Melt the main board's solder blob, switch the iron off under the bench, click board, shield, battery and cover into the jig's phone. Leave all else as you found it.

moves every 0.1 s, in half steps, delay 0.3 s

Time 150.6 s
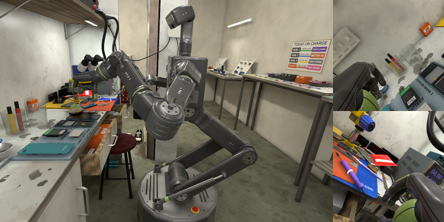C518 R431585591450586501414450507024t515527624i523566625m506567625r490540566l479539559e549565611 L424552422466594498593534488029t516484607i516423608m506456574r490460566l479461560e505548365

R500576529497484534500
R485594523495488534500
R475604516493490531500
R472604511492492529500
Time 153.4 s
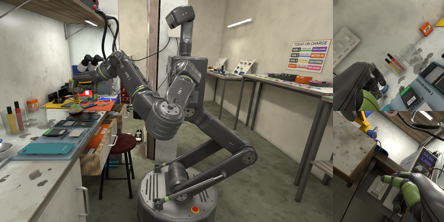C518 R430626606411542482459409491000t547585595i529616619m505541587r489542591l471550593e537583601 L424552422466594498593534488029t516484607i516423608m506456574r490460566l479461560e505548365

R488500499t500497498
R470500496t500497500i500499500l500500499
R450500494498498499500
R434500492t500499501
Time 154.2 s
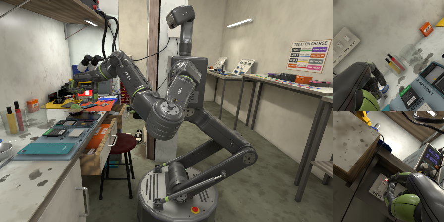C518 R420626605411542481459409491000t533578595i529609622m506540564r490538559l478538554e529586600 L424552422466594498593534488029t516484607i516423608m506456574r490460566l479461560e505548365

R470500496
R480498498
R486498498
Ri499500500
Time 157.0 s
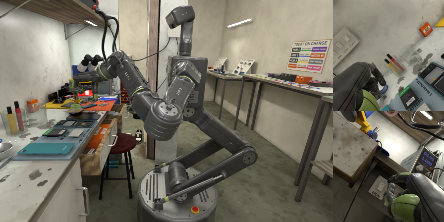C518 R432625605412545482456411491000t533578595i529610621m506540564r490538559l478538554e542581602 L424553426466594498593534488029t516484607i516423608m506456574r490460566l479461560e500552368

R543476496502504484500 L485528604499504498500
R541474495502502484500 L485528604498504499500
R541474493502502484500 L486528602498504499500
R541474493502502484500 L488528602499504498500
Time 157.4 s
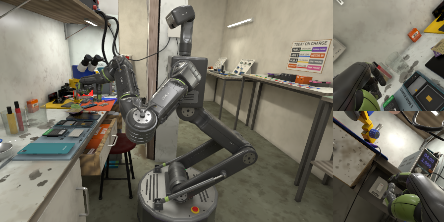C518 R441621604418556485445417490000t533578595i529610621m506540564r490538559l478538554e554571604 L421558446467594498594532485029t516484607i516423608m506456574r490460566l479461560e481561383

R541476495504504485500 L488528601499504498500
R535478495504502487500 L486528600
R528482496501502488500 L486528600500504500500e464508583
R516490496 L486528602499506498500e468504582
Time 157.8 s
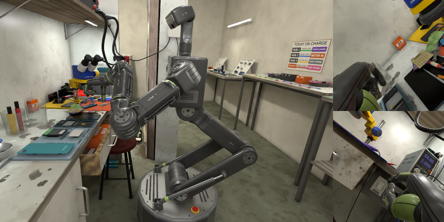C518 R449617603425564487436424490000t533578595i529610621m506540564r490538559l478538554e562563605 L419563466468595498593531482029t516484607i516423608m506456574r490460566l479461560e470565398

L486528600e474504584
L486528600499504498500e479502581
L486530600499506496500
L482530599500506492500
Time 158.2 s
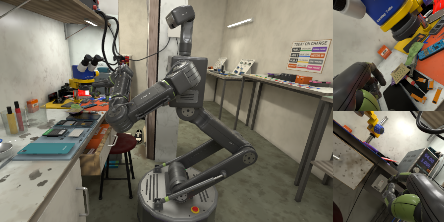C518 R456613602430571490430429490000t533578595i529610621m506540564r490538559l478538554e568556604 L416570488470595498593529479029t516484607i516423608m506456574r490460566l479461560e462567417

L480530598501508488500e490490580
L477532597502510484500e480464569
L473534594502512480500e474442561
L472532590503514476500e474430561
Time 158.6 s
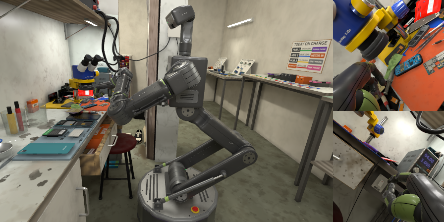C518 R456614602430571490430429490000t533578595i529610621m506540564r490538559l478538554e568556604 L413576510473596497594525476029t516484607i516423608m506456574r490460566l479461560e458567436

L473530582503514474500e481430559
L477524560502510478500e491446554
L485514539502506484500e497462539
L493506519e499480518
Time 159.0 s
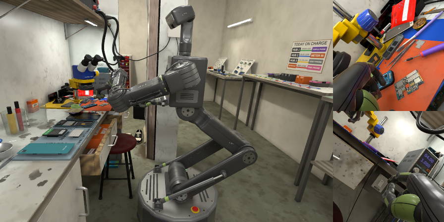C518 R456614602430571490430429490000t533578595i529610621m506540564r490538559l478538554e568556604 L409584532488599499594511467029t516484607i516423608m506456574r490460566l479461560e453556451

hold
hold
L499498498
L499500498
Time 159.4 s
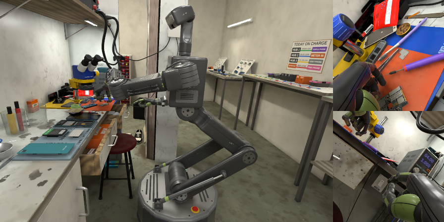C518 R456614602430571490430429490000t533578595i529610621m506540564r490538559l478538554e568556604 L406588542500600499593500463029t516484607i516423608m506456574r490460566l479461560e452548459

L503508497502502501500
L506516493e499504489
L506520493501502498500e497494489
L501518496e498494499
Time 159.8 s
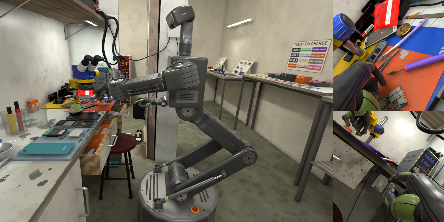C518 R456614602430571490430429490000t533578595i529610621m506540564r490538559l478538554e568556604 L406588542500600500593500463029t516484607i516423608m506456574r490460566l479461560e452548459

L499510498500500500500e499498502
hold
hold
hold
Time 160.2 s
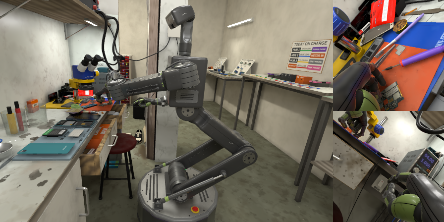C518 R456614602430571490430429490000t533578595i529610621m506540564r490538559l478538554e568556604 L407592541500600500592500461029t516484607i516423607m506456574r490460566l479461560e451547457

hold
Lt501500500
Lt501498500i500504500
Lt501495499i501510500
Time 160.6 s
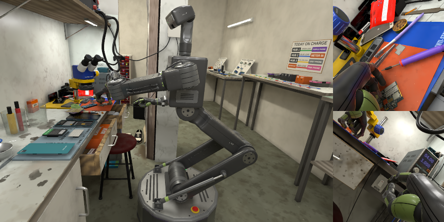C518 R456614602430570490430429490000t533578595i529610621m506540564r490538559l478538554e568556604 L407592541500600500592500461029t516484607i516423607m506456574r490460566l479461560e451547457

Lt501495500i501505500
Lt501496500i501505500
Li500499500
Lt500501500i500502500l500500499
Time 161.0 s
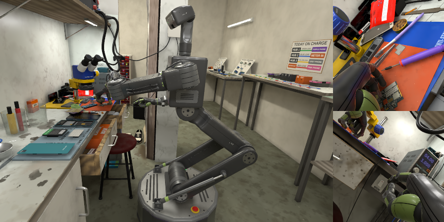C518 R456614602430570490430429490000t533578595i529610621m506540564r490538559l478538554e568556604 L407592541500600500592500461025t516482606i516427607m506456574r490460566l479461560e451547457

Lt499499499i500504499m500500497r500500497l500500497
hold
Lt500496499i501505499m500500497r500500497l500500497
Lm500500497r500500497l500500498
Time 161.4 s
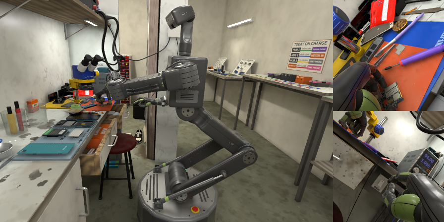C518 R456614602430570490430429490000t533578595i529610621m506540564r490538559l478538554e568556604 L407592541500600500592500461021t517479606i517429607m506456574r490460566l479461560e451547457

Lt500497499m500500497r500500497l501499498
Lm500500497r500500497l501499498
L498502499
Lm500500497r500499498l500500498
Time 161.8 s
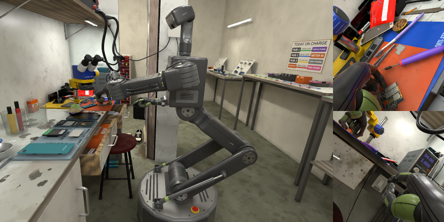C518 R456614602430570490430429490000t533578595i529610621m506540564r490538559l478538554e568556604 L407592541500600500592500462021t517479607i517430607m506456570r490460561l479460556e451547457

L499498498
L501486498e496486499
L503474490501498502500m500499499r499499499l500499499e491474489
L511466470501496511500e486474467
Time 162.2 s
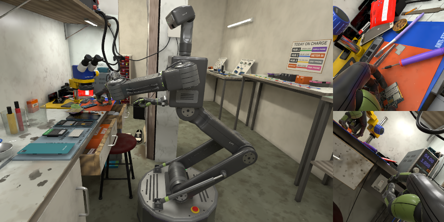C518 R456614602430570490430429490000t533578595i529610621m506540564r490538559l478538554e568556604 L407592541500600500592500462021t517479607i517430607m506456566r491459559l479460553e451547457

L520464443499492516500e485480442
L525466420500488521500e488488424
L518470405500486523500
L502478399501484517500
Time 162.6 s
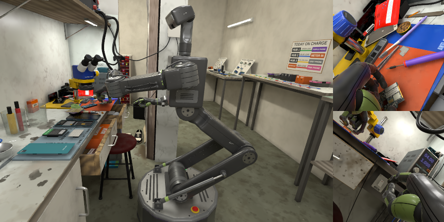C518 R456614602430571490430429490000t533578595i529610621m506540564r490538559l478538554e568556604 L408587537495600501593505464021t517479607i517429608m506455565r490458558l479459552e449543449

L486488396504482509500
L474494395505482505500
L467498395505484504500
L465498397507484504500
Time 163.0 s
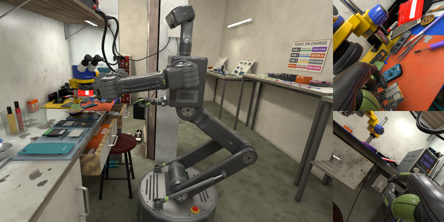C518 R456614602430570490430429490000t533578595i529610621m506540564r490538559l478538554e568556604 L410581516480598500595519474021t517479607i517429608m506455565r490458558l478459552e449543430

L467498397507482504500
L469498398506482502500
L470500402504484499500
L472506407504486493500e527492441
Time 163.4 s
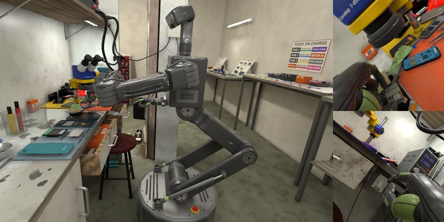C518 R456614602430570490430429490000t533578595i529610621m506540564r490538559l478538554e568556604 L403581494477597503596523488021t517479607i517429608m506455565r490458558l478459552e454545412

L477512412503488488500e528492446
L481516420504490485500e525492455
L484518425503490482500
L485518427504490480500
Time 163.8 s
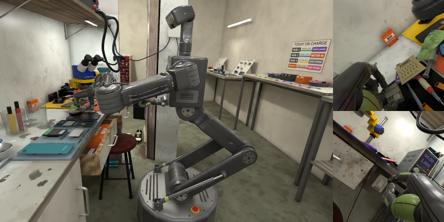C518 R456614602430570490430429490000t533578595i529610621m506540564r490538559l478538554e568556604 L398581476478598503598522499021t517479607i517430608m506455565r490458558l478459552e459545401

L487518436504492480500
L490516447502496484500
L493510465501498488500
L497506482
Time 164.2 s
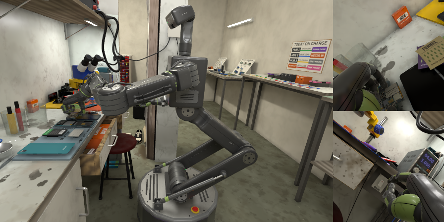C518 R456614602430570490430429490000t533578595i529610621m506540564r490538559l478538554e568556604 L394585460491599505599509507021t517479607i517429608m506455565r490458558l478459552e464543393

hold
hold
hold
hold
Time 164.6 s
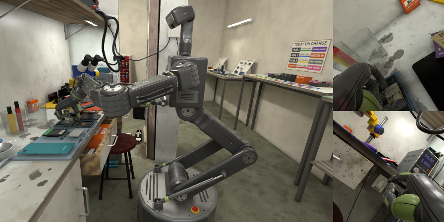C518 R456614602430571490430429490000t533578595i529610621m506540564r490538559l478538554e568556604 L393588452500600506600500509021t517479607i517429608m506455565r490458558l478459552e465543390

L499500498
hold
hold
L499500498
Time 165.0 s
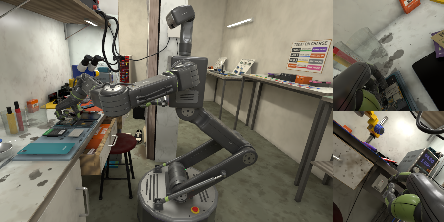C518 R456614602430571490430429490000t533578595i529610621m506540564r490538559l478538554e568556604 L393588452499600506600500509021t517479607i517429608m506455565r490458558l478459552e465543390

hold
hold
L501506498
L503512497
